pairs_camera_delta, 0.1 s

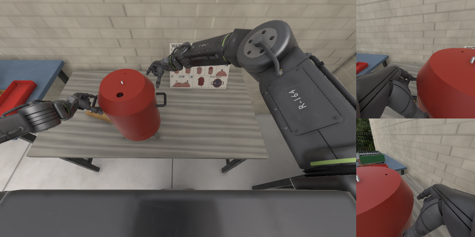R -116 -178 645, -50 69 53, -54 -72 42, 59, tips 12 -9 104, 13 88 104, 5 36 62, -8 34 55, -18 32 50. L -328 -57 571, 48 13 86, 56 72 -42, 60, tips 13 10 103, 13 -88 104, 5 -37 63, -8 -33 56, -18 -33 50. Base. Head 0 59. Camera 815, 0 -51 -86

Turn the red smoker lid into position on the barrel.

R: position x=+10 y=+17 z=-11 rotation rx=-0.1 ry=+4.9 rz=+8.1 grip=-1 thumb thumb_x=+0 thumb_y=+0 thumb_z=+0 index index_x=+0 index_y=+0 index_z=+1 middle middle_x=+0 middle_y=+0 middle_z=+0 ring ring_x=+0 ring_y=+0 ring_z=+0 little little_x=+0 little_y=+0 little_z=+0 | L: position x=-11 y=-16 z=+10 rotation rx=-0.1 ry=+5.2 rz=+8.6 thumb thumb_x=+0 thumb_y=+0 thumb_z=+0 index index_x=+0 index_y=+0 index_z=+0 middle middle_x=+0 middle_y=+1 middle_z=+0 ring ring_x=+0 ring_y=+0 ring_z=+0 little little_x=+0 little_y=+0 little_z=+0 | base forward=+0 left=+0 turn_left=+0.0 | head pan=-0.2 tilt=+0.0
